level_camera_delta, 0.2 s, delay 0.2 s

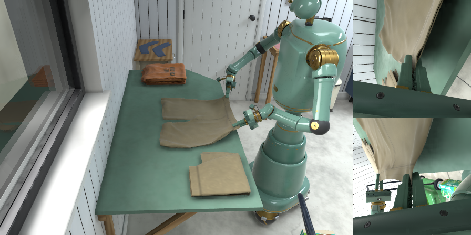R 340 970 1725, -23 57 -79, 17 82 55, 4. L 338 973 1383, -88 47 -2, 47 88 3, 3. Base. Camera 1039, 0 55 83, 100 0 0

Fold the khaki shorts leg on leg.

R523532502504495506502 L522531500499499508497 B500500500
